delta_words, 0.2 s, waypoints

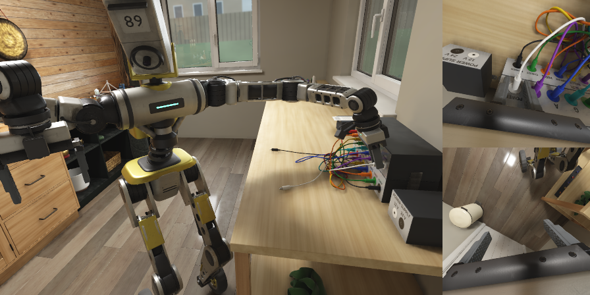R -356 247 443, 0 100 0, 83 0 56, 110. L 467 380 719, 33 94 -8, 21 0 98, 29. Base. Camera 507, -2 38 92, 100 6 0

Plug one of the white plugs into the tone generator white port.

R right 0 L left 1 tipaway 0 open 2 B500500500
